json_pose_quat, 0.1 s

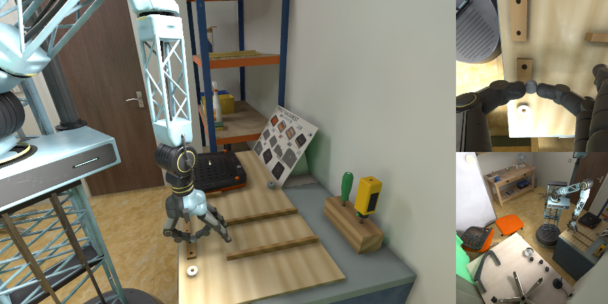R 361 306 58, 3 3 -100, 63 78 4, 14, tips 0 -21 158, 30 101 174, 0 16 160, -30 100 174. Base. Camera 798 -8 588, -60 68 -43, 77 64 -5
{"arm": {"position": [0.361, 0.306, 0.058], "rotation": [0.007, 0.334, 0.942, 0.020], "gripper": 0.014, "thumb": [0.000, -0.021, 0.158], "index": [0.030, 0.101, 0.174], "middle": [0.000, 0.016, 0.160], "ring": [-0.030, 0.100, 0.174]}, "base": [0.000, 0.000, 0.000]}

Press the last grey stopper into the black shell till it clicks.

{"arm": {"position": [0.336, 0.359, 0.065], "rotation": [0.007, 0.333, 0.943, 0.019], "gripper": 0.000, "thumb": [0.000, -0.018, 0.157], "index": [0.030, 0.100, 0.174], "middle": [0.000, 0.011, 0.158], "ring": [-0.030, 0.101, 0.174]}}
